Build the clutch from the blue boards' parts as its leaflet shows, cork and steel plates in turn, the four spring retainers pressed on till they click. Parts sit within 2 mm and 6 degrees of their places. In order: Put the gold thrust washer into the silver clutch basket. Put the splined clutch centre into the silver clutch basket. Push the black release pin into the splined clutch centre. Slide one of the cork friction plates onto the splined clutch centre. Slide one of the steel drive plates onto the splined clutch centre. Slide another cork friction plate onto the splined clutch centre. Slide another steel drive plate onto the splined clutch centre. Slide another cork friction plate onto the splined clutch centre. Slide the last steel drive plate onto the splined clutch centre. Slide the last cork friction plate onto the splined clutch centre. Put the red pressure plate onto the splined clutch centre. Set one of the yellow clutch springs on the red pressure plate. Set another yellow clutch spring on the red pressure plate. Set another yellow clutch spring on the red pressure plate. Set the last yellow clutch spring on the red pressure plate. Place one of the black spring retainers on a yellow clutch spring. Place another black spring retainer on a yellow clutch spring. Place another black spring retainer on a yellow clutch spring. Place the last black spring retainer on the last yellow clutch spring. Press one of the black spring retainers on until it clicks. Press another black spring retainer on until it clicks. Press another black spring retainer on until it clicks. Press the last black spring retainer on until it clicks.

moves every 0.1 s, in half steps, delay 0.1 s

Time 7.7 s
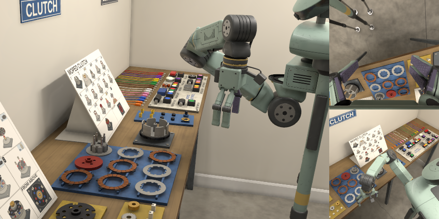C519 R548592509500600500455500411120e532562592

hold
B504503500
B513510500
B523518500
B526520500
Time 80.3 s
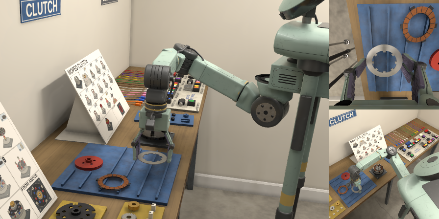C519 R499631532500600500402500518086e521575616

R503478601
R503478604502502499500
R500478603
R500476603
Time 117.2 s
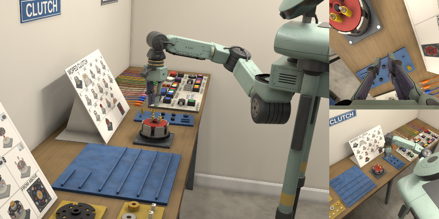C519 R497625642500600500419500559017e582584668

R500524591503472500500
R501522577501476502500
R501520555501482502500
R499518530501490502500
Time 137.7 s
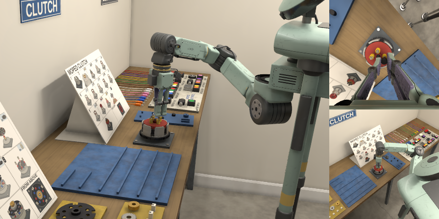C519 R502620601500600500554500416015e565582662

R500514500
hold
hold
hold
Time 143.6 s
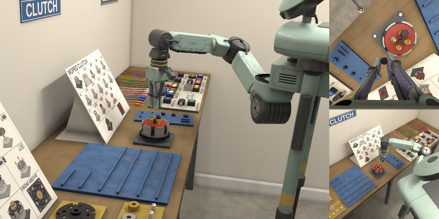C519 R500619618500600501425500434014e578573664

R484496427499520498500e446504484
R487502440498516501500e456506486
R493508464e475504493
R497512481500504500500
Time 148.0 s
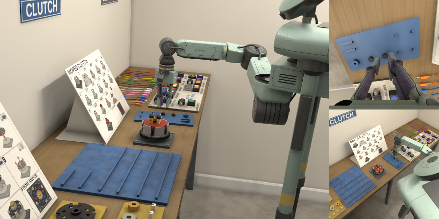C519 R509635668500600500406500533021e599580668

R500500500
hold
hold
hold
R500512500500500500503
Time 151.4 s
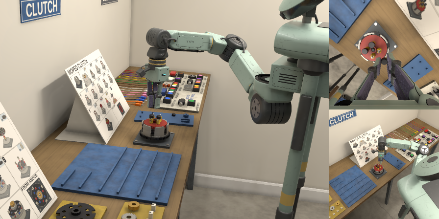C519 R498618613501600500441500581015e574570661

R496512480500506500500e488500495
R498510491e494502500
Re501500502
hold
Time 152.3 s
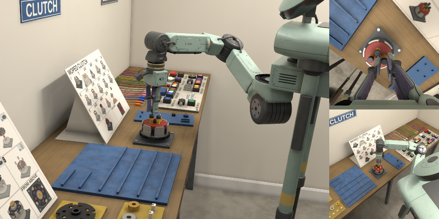C519 R497621608500600500445500584015e570570660

R500514500
R500508500
hold
hold
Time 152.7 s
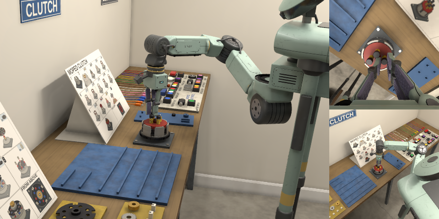C519 R497623608500600500445500584015e570571661

R500500500500500500505
hold
hold
hold
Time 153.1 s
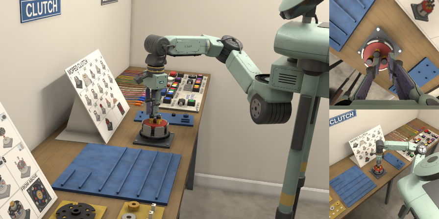C519 R497623608500600500445500584020e570571661

R500492500
R500476500500502500500
R507468518500510500500
R518476548500522500500
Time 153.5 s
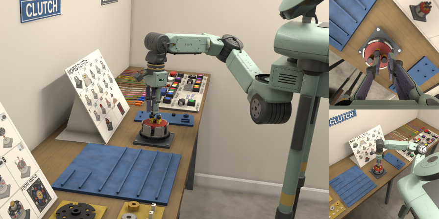C519 R497620609500600500446500584020e570570660

R529494576500530500500
R535514592500534500500
R536526596500536500500
R537530597500538500500
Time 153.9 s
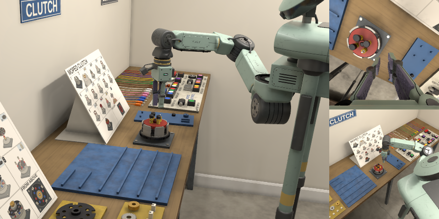C519 R504620625500600500467500594020e582570664

R539530599500538500500
R537530597500536500500
R536530596502536499500
R537530597502536499500
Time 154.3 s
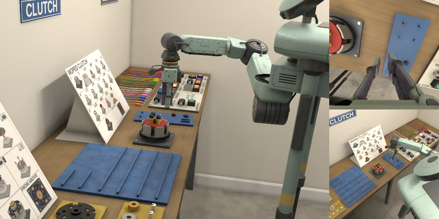C519 R512627647500600499495501600020e598574667

R534526587500532500500
R529522573500528500500
R521520551502520499500
R511520528503510500500
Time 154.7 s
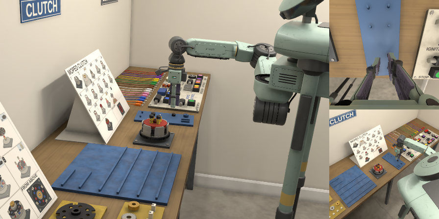C519 R519632664500600499518501598020e608578667

R503516513
hold
R500500500500500500500
hold
hold
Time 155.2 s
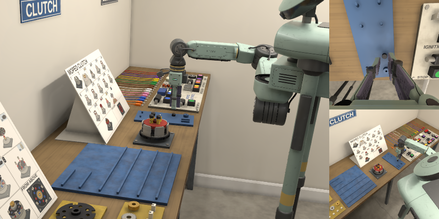C519 R520635667500600500520500598020e610579667

hold
R500512500500500500504
R500524500
R500534500
R500536500
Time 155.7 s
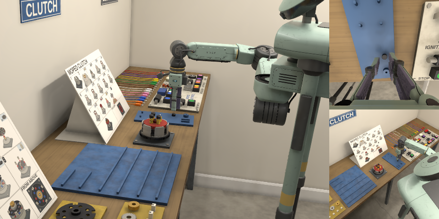C519 R520637667500600500520500598024e610580668

R498530501
R500520500
hold
hold
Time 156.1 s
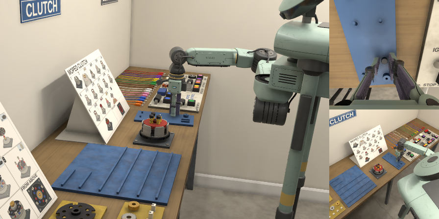C519 R520644667500600500520500598024e610583669

hold
R500500500500500500489
hold
hold
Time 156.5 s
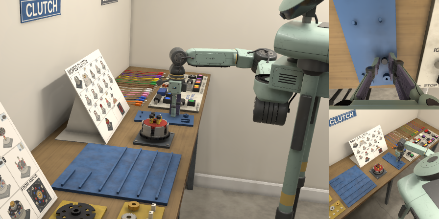C519 R520644667500600500520500598022e610583669

hold
R499492498500502500500
R498478494500506500497
R493466474500512500500
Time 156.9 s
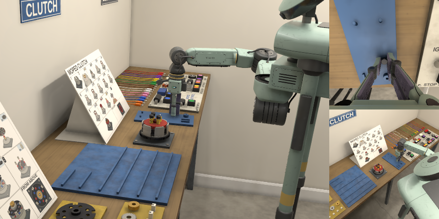C519 R520642667500600500522500598015e610583669

R486460448500522500500
R480456425500530500500
R475458410499532498500e464466492
R474460403499534498500e453488498
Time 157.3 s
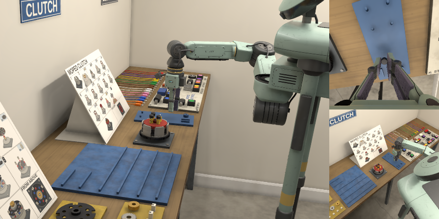C519 R516634654500600500539500592015e607576667

R475460405500536500500e452486497
R475460405500536500500e445486495
R474458400499536498500e438486493
R471462403497536500500e432494493
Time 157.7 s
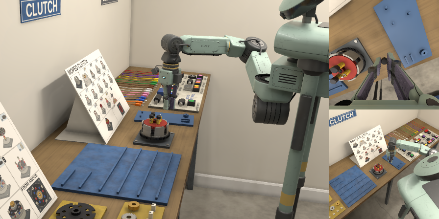C519 R511625633500600500562500579015e596572666

R474466409498536501500e433494490
R476474412498532501500e437484483
R481488426499526498500e443494486
R485500447499520498500e448512492
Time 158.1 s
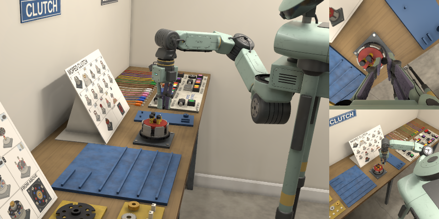C519 R505618613500600500579500561015e582569663

R491510468500512500500e470514499
R497512484
hold
R500502500
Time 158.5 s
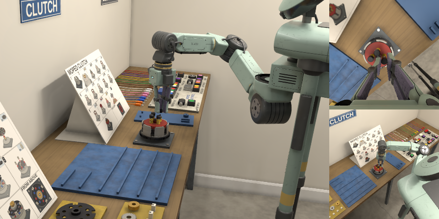C519 R504620607500600500584500555015e574571662

hold
hold
R500500500
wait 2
R500508500
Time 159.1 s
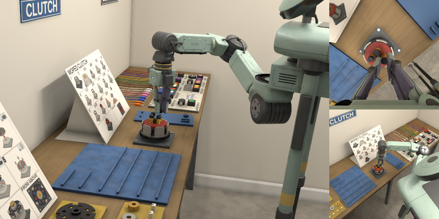C519 R504620607500600500583500555015e574571662

R500516500
R500518500
R500514500
R500508500
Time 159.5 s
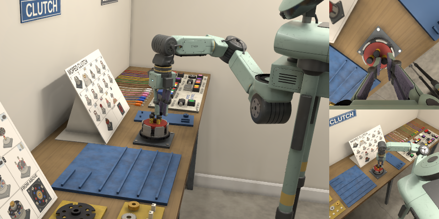C519 R504623607500600500583500555015e574572662

hold
hold
R500502500500500500505
hold
hold
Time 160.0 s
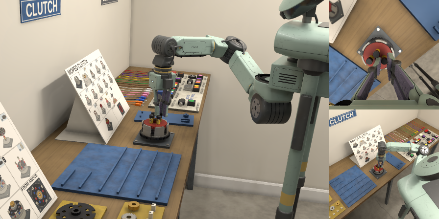C519 R504623607500600500583500555015e574572662

hold
R500494500
R500482500
R500478500
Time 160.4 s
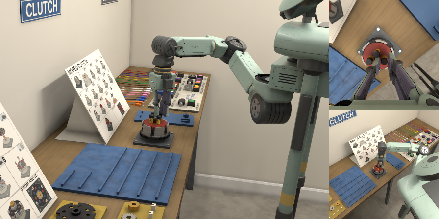C519 R504623607500600500583500555020e574572662

R500480500
R500486500
hold
hold
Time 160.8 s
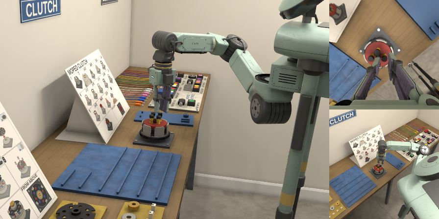C519 R504619607500600500583500555020e574570662

hold
R497504500500500500480
R496508498
R497508497
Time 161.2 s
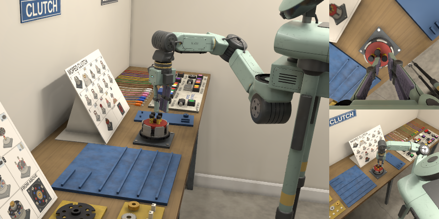C519 R504619607500600500583500555020e574570662

R499506498
R500504500
hold
hold
